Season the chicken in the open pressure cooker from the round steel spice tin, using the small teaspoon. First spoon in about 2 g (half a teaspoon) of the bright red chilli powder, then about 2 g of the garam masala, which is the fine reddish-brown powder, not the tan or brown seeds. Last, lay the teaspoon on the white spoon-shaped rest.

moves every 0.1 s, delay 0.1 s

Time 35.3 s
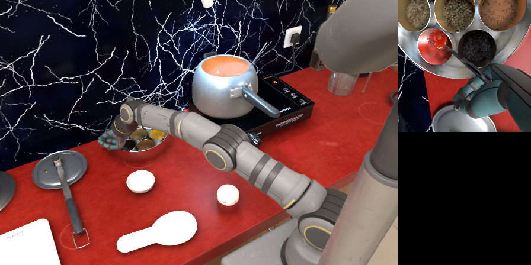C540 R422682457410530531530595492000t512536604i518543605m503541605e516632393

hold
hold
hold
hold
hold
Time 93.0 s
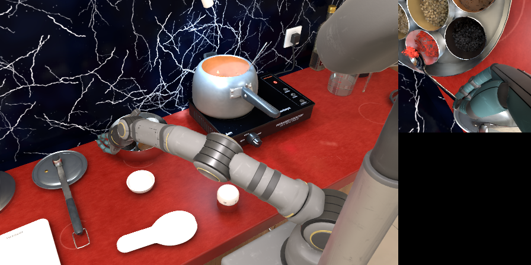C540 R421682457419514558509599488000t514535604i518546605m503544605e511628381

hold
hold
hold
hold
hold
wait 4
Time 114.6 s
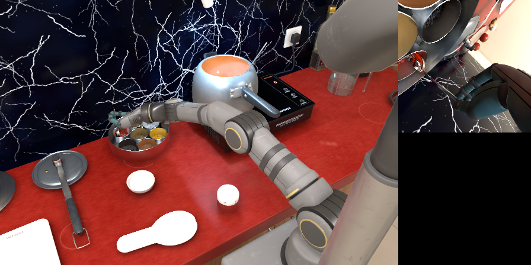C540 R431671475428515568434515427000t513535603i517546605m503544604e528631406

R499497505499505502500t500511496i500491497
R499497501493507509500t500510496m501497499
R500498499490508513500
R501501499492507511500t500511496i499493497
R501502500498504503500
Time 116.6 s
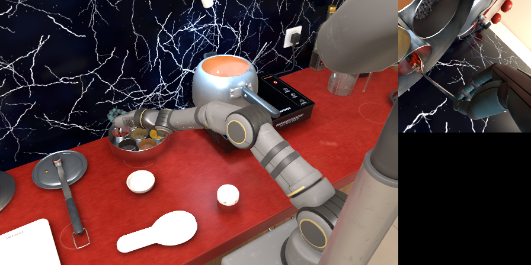C540 R432671478454514588413510453000t513535604i518545605m504545605e529625403

R497503506496510511500
R499505503498507507500
R503504499501502498500
R504500495503496491500t502512495i499492496
R501496493504491487500t503514494i499491496m500496498
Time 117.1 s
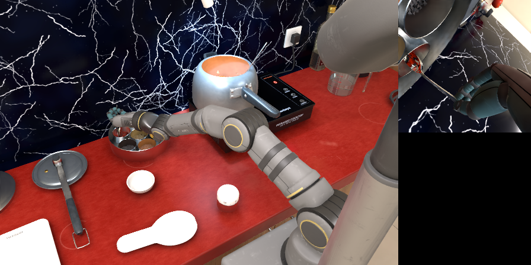C540 R432671480461513591408502460000t512535604i518545605m504545605e527627402

R495495492505488486500t503516493i499490495m500495498
R491496492506486486500t503514494i499491496m500496498e502501503
R489498491507484486500t502511496i499492497e497506502
R489500491507483485500
R491504491507484485500
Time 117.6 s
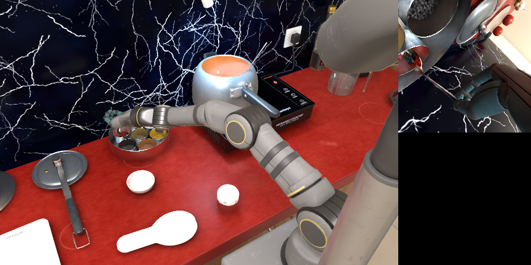C540 R428670476447515584419522445000t513535604i518545605m504545605e528625403

R494507493507487487500m499497498
R498509496507490489500
R502507501507493490500
R505507505507495489500
R506508506508496488500t503513495i499491496m501496498
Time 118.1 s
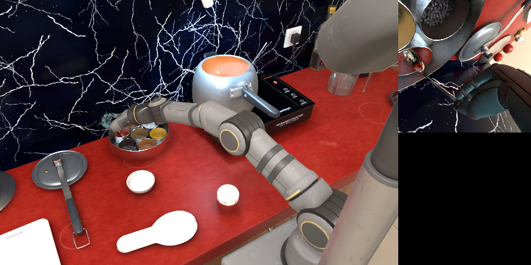C540 R426672474437516576434541437000t512535604i518545605m503545605e525628402

R502508503509495487500t503515493i499490495m501495498
R497508496512494486500t503511496i499493497m500496499
R493511490514494484500t503512495i499492496m500496498
R490513486515494483500t503511496i498493497
R489515485516496483500
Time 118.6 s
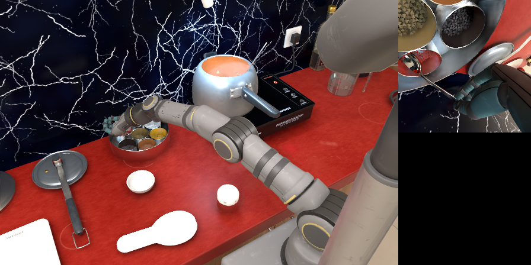C540 R425677473435518574450563440000t513535604i518545605m504545605e521631399

R489516485518497484500i499493497
R492516487517498486500e481506476
R495513490514498488500e480510473
R499512495510499489500e478520473
R498506495509498490500e478527472
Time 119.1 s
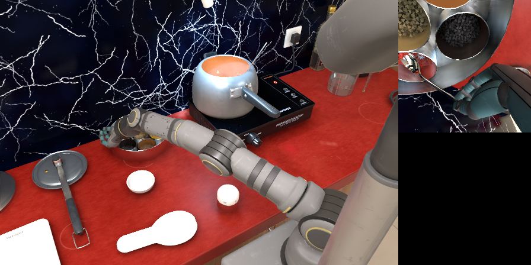C540 R422683467435515575468583455000t512535604i517545604m504545605e514634391

R496500493509495489500t504513495m500495498e484525479
R495495490510492489500t504515493i500491496m500494497e489516485
R496496490512491487500t504513495i500492497m500495498e494509489
R499499490514490486500t503511495i499493497e493505488
R500501492516491486500i499492497
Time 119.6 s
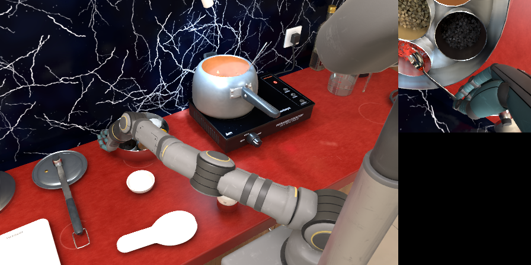C540 R420684464432516571486593465000t514535604i518546605m503544605e508642382

R500500492516492487500t501511496m500497499
R498494493514495489500
R497489494512497491500
R497490496
R499493498504500497500
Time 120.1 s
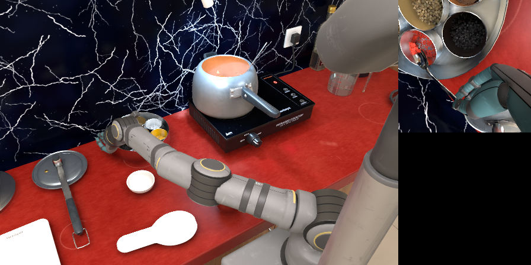C540 R419682461428514568505599485000t514535604i518546605m503544605e505643377

R500497500
hold
hold
hold
hold
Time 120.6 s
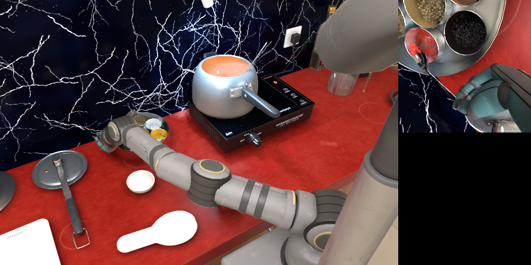C540 R419682460428514568506599486000t514535604i518546605m503544605e505643377

hold
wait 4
Rt500510496i499491496
hold
hold
hold
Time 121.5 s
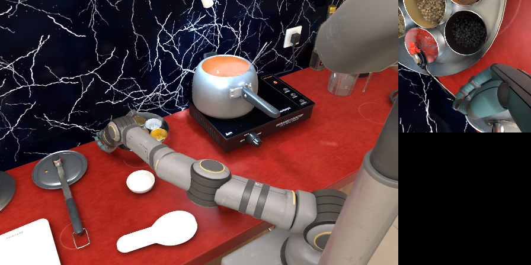C540 R419681461429514568506599486000t514535604i518546605m503544605e505643377

hold
hold
hold
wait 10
Rt499511495
hold
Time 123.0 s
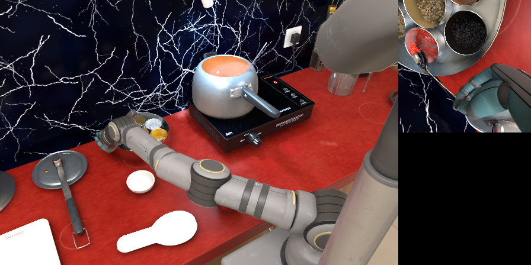C540 R419682461429514568506599486000t514535604i518546605m503544605e505643377

hold
hold
hold
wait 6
R513488497504498497500
R526477493507495494500
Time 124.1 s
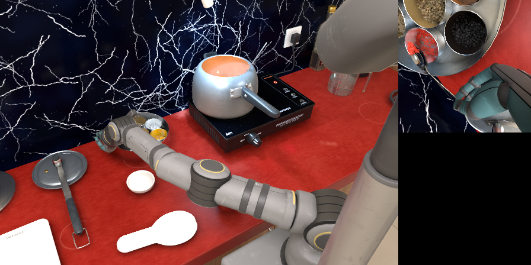C540 R419681461428514568506599486000t513535603i518546605m503544605e505643377

R537468489510494492500
R542466488511493491500t501512495i499490496m501496498
R544466489512493491500t501514494i499489495e507462458
R545466490512493491500t501516493i499488495m501495497e510465462
R545466491512494491500
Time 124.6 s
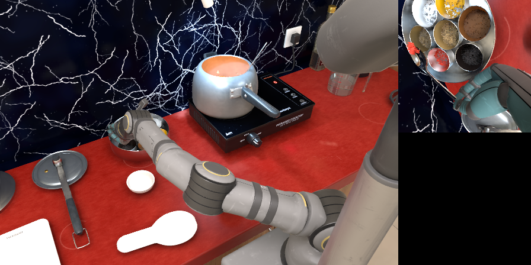C540 R433669456424513563518598502000t513535603i517546605m504544605e505629361

R545466493512494492500m500496498
R546466495511495492500
R547466499511495493500
R547467503509497494500
R547468508508498495500e519476490
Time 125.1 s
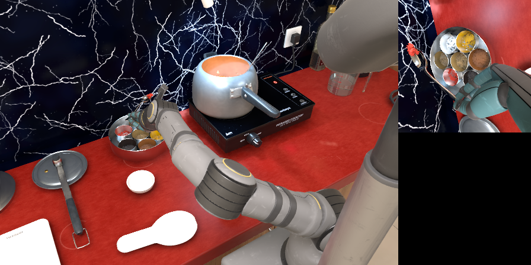C540 R451655453420511559527594519000t513535603i517546605m504544605e512615349

R547469514506501496500t501513495i500490496
R546470520504503497500t501511496i500491497m500497499
R544471524502505499500t500510496i499492497
R544473528501505500500i499491496
R544477529500506500500
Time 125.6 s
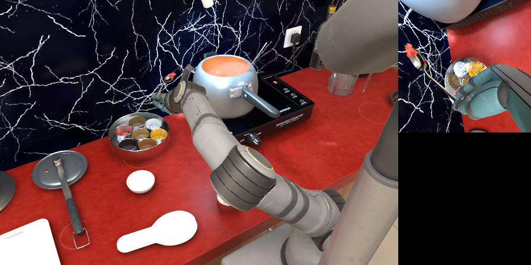C540 R470643460422511561532591525000t513535604i518546605m504544605e519606347

R544481530499506500500e505492516
R543486529499506501500e504494518
R542491530499506502500
R542495529498506503500
R541498529497505504500
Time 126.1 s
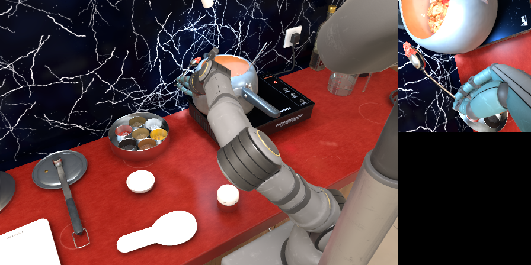C540 R487636472427510567533592521000t513535604i518545605m504544605e521602354

R535496525494504508500t501513495m500496498
R528493521492504513500t501512495m500497498
R521488516490504518500t501511496i499492497
R515487512489504520500t501512495
R511485509489503521500t501511496
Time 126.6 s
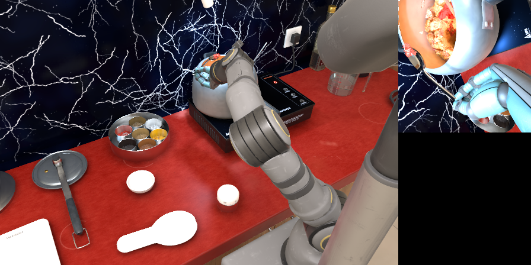C540 R500634481430506571519598510000t513535604i518545605m504544605e527598364

R508485508490503521500e513494514
R507485507490503521500e512495513
R506486507490503521500e511496513
R505486507489504521500
R505486507489504521500
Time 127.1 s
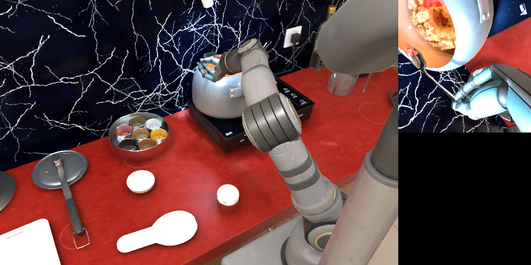C540 R503627484433496574489599495000t513535604i518545605m504544605e533595370

R506486508489505520500
R507487508489505520500
R507488509489505520500
R507488509489506520500
R508489510489506520500
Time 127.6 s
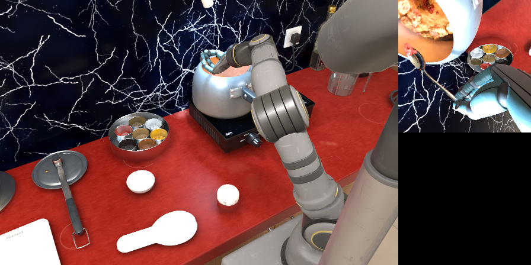C540 R506622487441490580460590482000t513535604i518545605m504544605e537594375

R509490510489507519500e504502510
R510491511488507519500e503502510
R510492511488507519500e502503510
R510492512488507519500
R511493513487507519500
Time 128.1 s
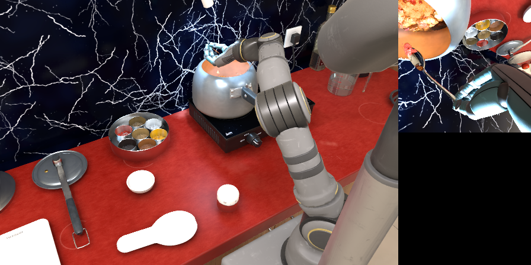C540 R510618492452489587436572474000t513535604i518545605m504544605e539594379

R511494513487508518500
R512495514487508518500
R513496514487508517500
R512497513487508516500
R509498510490506512500
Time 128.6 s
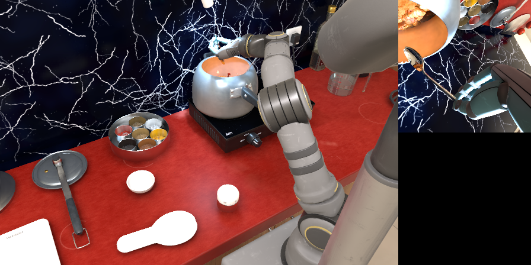C540 R515616497464495593417548471000t513535604i518545605m504544605e541595383

R505499505
hold
hold
hold
hold
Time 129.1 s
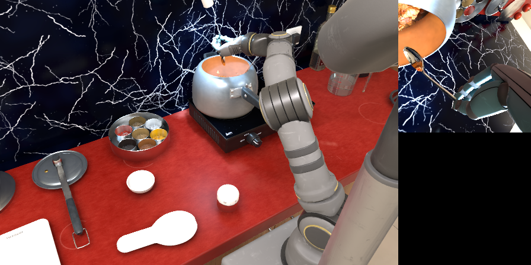C540 R517616499469498595412539472000t513535604i518545605m504544605e542596385

hold
hold
hold
hold
hold
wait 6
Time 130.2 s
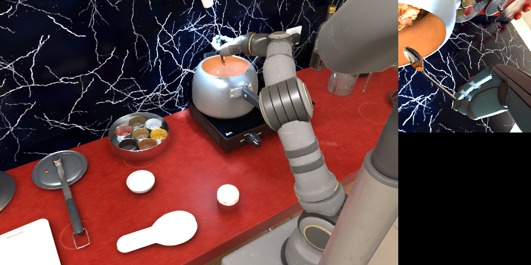C540 R517616499469498595412539472000t513535604i518545605m504544605e542596385

hold
hold
hold
hold
hold
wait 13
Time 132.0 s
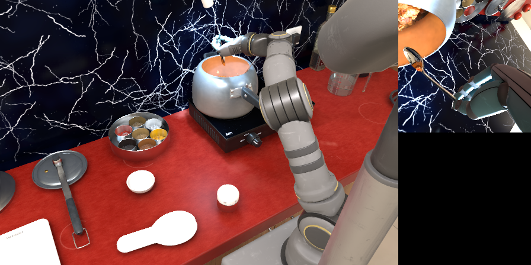C540 R517616499469498595412539472000t513535604i518545605m504544605e542596385

hold
hold
hold
hold
hold
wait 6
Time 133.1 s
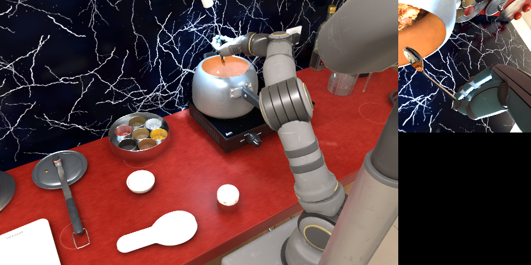C540 R517616499469498595412539472000t513535604i518545605m504544605e542596385

hold
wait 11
Rt502511495
hold
hold
hold
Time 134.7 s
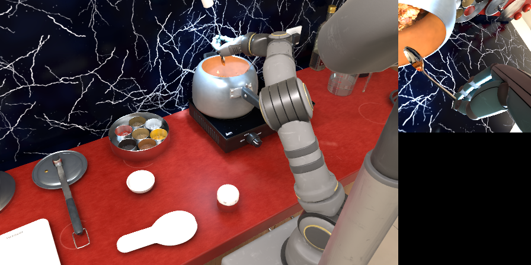C540 R517616499469498595412539472000t514535604i518545605m504544605e542596385

hold
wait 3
R495498495504497495500
R490496490509494489500
R486495486512491485500e495497490
R486495485513491483500
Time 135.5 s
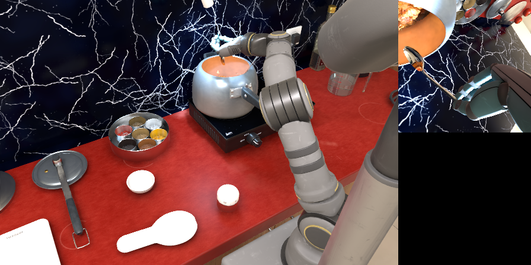C540 R515615498466496594415544471000t514535603i518545605m504544605e542595384

R485496485513491483500
R486497486513491483500
R486498486512491483500
R486499486512491482500
R485500485512491482500
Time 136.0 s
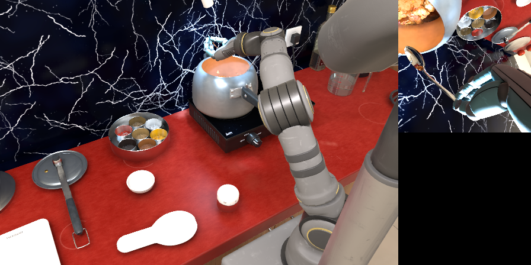C540 R509614491452490587432568471000t514535603i518545605m504544605e540594379

R484501484512491481500e495498487
R482503483511491481500e493499485
R478505481511491481500
R474507479510491481500
R470508476510492481500
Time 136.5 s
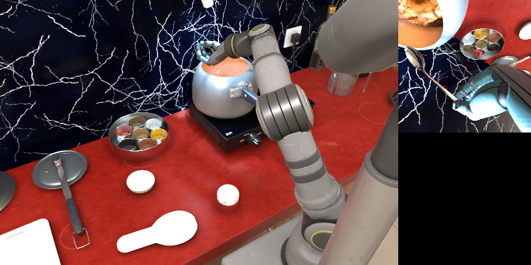C540 R501615484439491579457587477000t514535603i518545605m504544605e538593374

R466510474510492480500
R461512472510492480500e485504476
R456517471509492481500e480508477
R451521471508493482500
R448526473507493485500
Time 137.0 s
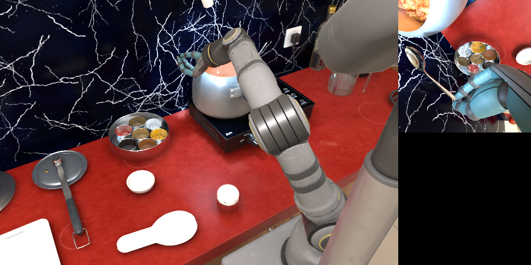C540 R486619473429499570485598487000t514535603i518545605m504544605e534593365

R447530475505494487500
R447534478504495491500
R447536480503496493500
R447538482502496494500e473525495
R448539484502496495500e473528497
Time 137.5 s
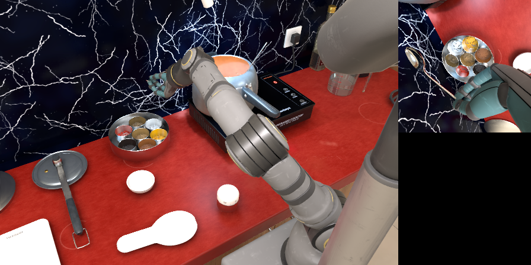C540 R464632463424507564503600494000t514535603i518545605m504544605e524600359

R449541486501497496500t500510496i499491496
R450543488501497497500
R452546492501498497500
R455550495t501512496
R459553500500501499500t501514494i498490495
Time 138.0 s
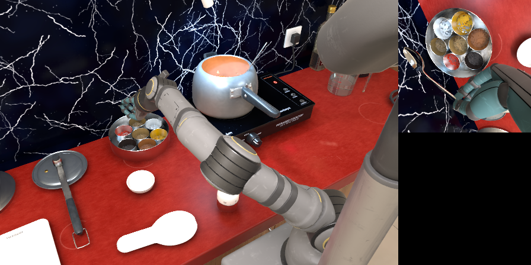C540 R443649457421510561510599496000t513535603i518545605m504544605e513612359

R461556503t502516494i498489495m500496498
R462557504500502500500t502516493e482549519
R465554505e486550521
R476539503
R488521502
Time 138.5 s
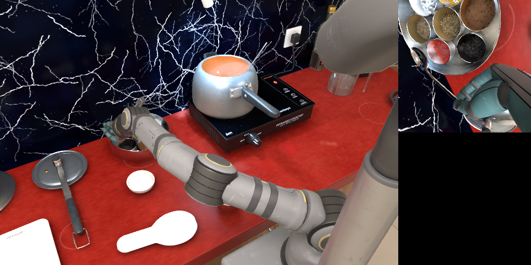C540 R426672458423511562511599496000t513535603i516546605m503544605e505630367

hold
Rt501510496i501492496m500498499
hold
hold
Rt500510496i500491497
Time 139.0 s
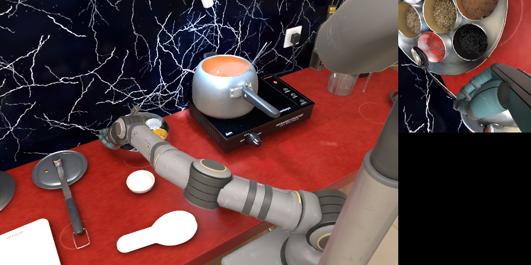C540 R423677458423511562511599496000t513535603i517546605m503544605e505635369

hold
hold
hold
hold
hold
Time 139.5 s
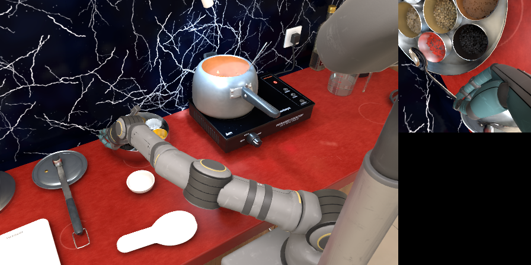C540 R423677458423511562511599496000t513535603i517546605m503544605e505635369

hold
hold
R501499501
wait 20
Rt499509496i500490496
hold
hold
hold
hold
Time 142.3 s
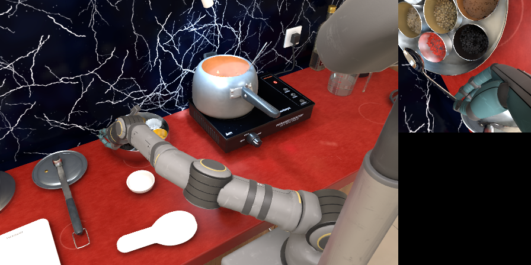C540 R423677458423511562511599496000t512535603i518545605m503544605e505635369

hold
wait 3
R501495500494501504500
R500492501487501509500
R500489502482501512500
R500489503481500514500
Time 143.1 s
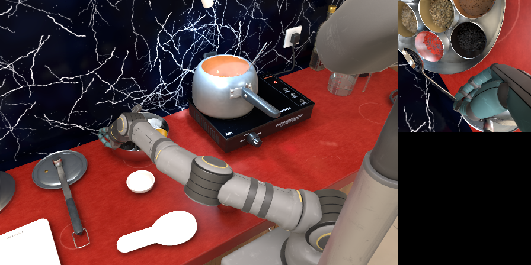C540 R423676459423512562505599488000t512534603i518545605m503544605e505634370

R500489504480500514500t501511496
R501489505480500514500
R501489507480501514500
R503491508480501513500
R503491509480501513500
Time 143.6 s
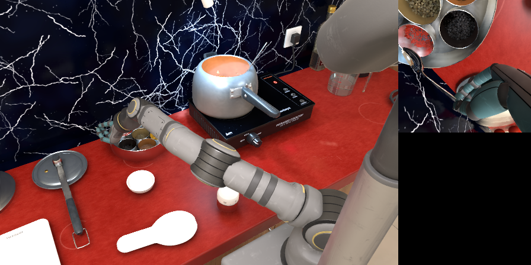C540 R422672460421513559486591461000t513535604i518545605m503544605e509630379

R504493510480501513500
R505495511481501514500
R506498512481501515500
R507501514482502516500
R508505515483502516500
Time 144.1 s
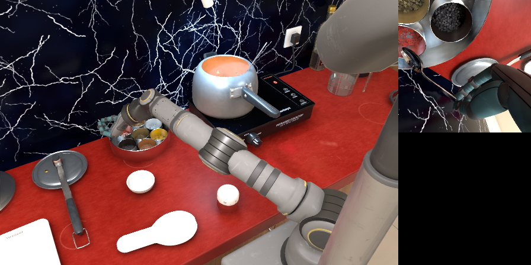C540 R424670464419514557469573439000t513535604i518545605m503545605e513630388

R507509513486502514500
R506512510490501510500
R504513504498498506500e501513508
R503513499506493502500
R504514496512490498500
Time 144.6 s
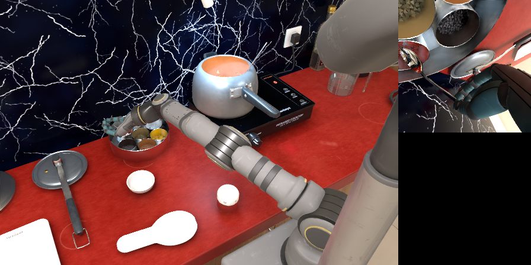C540 R426674468418509556459558430000t513535604i518545605m503545605e517635396

R504512495516488496500
R505512496517490493500
R505511498516492492500
R503508500511498490500
R501505502507504488500
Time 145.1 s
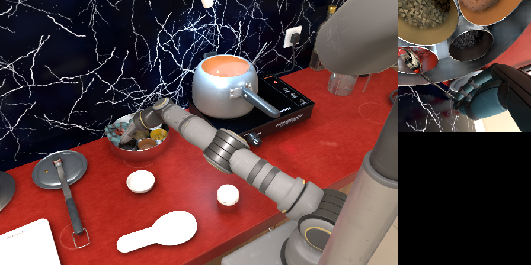C540 R427679466411505545473574439000t513535604i518545605m503545605e516637395

R498502504502509487500
R496499504498511487500
R497498503497509491500
hold
hold
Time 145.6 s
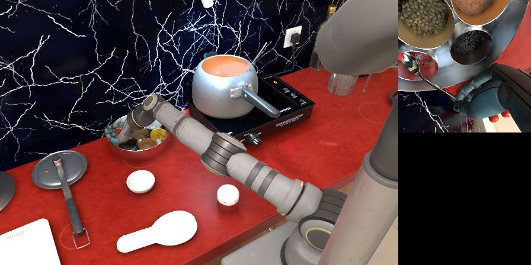C540 R426680468418518555479579442000t512535604i518545605m503545605e515638393

hold
hold
hold
hold
hold
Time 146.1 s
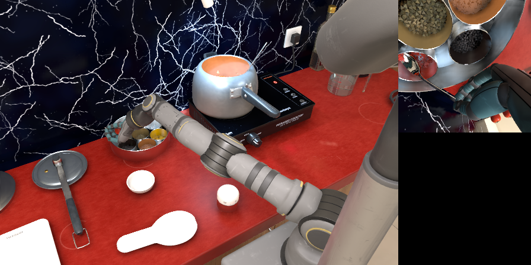C540 R426680468419519555479579442000t512535604i518545605m503545605e514638393

Rt502511496i499492496m501496498
hold
hold
R501500501i499493497m500497499
hold
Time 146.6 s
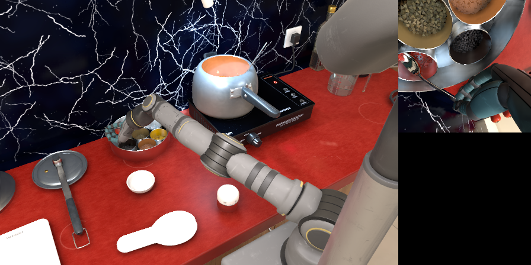C540 R426680468419519555479579442000t513534604i518545604m504545605e514638393

hold
hold
hold
hold
hold
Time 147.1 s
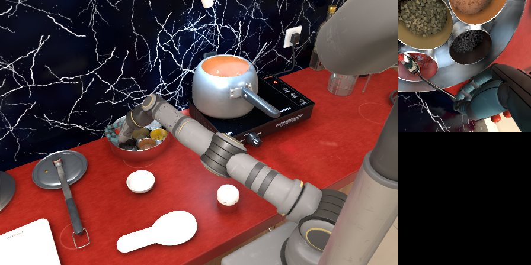C540 R426681468419519555479579442000t513535604i517545604m504545605e515638393

hold
hold
hold
hold
hold
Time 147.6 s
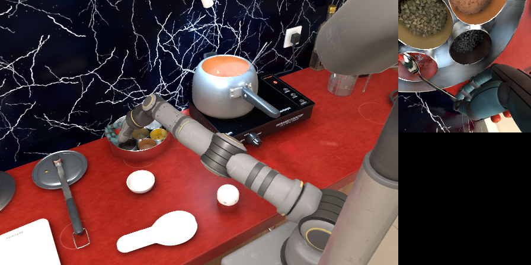C540 R426681468419519555479579442000t513535604i517545604m504545605e515638393

hold
hold
hold
hold
hold
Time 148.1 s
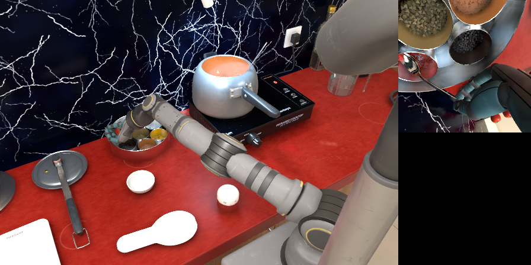C540 R426681468419519555479579442000t513535604i517545604m504545605e515638393

hold
hold
hold
hold
hold
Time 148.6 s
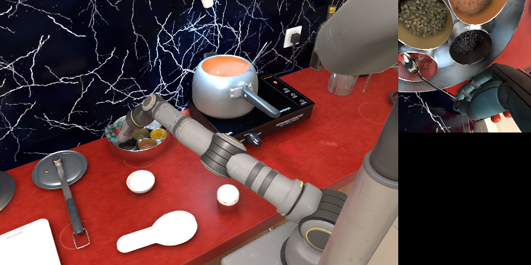C540 R426681468419519555479579442000t513535604i517545604m504545605e515638393

hold
hold
hold
Rt503511496m500496498
hold
